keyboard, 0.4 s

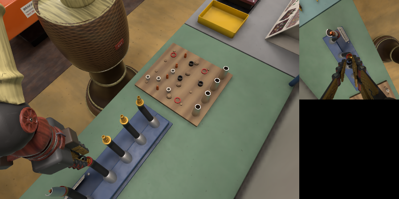R -208 507 81, 0 100 0, -42 0 91, 19. Camera 711, -4 90 44, 100 5 0

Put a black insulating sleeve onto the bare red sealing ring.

> f23 w1 x5
